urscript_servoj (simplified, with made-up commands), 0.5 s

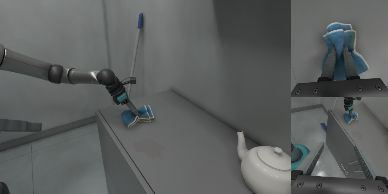R joints 67 41 -37 93 -72 90 -52, 435 -67 1152, 0 77 -64, 98 14 17, 80. L joints 32 49 -25 84 -147 75 41, 521 418 892, 46 26 -85, 47 -88 -1, 17. Torso joints 275. Camera 739 -264 1364, -22 85 -48, 97 25 0
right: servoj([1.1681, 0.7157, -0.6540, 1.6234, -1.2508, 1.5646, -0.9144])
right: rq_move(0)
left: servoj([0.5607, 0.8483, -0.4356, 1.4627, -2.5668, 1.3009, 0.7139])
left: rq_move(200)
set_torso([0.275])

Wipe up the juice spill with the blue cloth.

right: servoj([1.1683, 0.7156, -0.6542, 1.6223, -1.2508, 1.5648, -0.9149])
left: servoj([0.5577, 0.8482, -0.4357, 1.4607, -2.5658, 1.2969, 0.7143])
left: rq_move(51)
